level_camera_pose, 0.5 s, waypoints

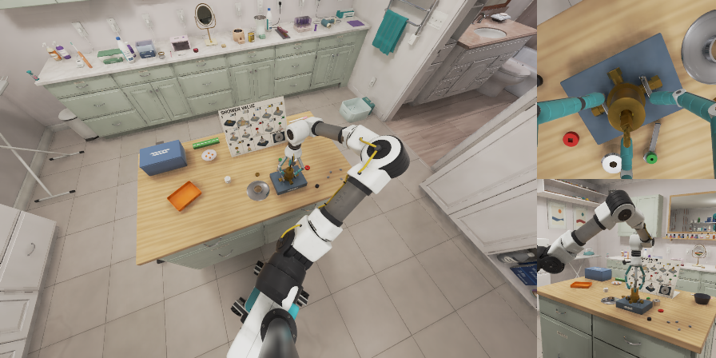R 117 832 569, -1 100 0, -81 -1 58, 63, tips 0 -37 200, 33 19 199, -33 19 200. Base. Head -59 58. Camera 1837, 0 85 52, 100 0 0
R529708392499600500419499558063t500500500i500500500m500500500 B500500500 E500500

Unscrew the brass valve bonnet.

R529713392499600500419499558044t500510500i491495500m509495500
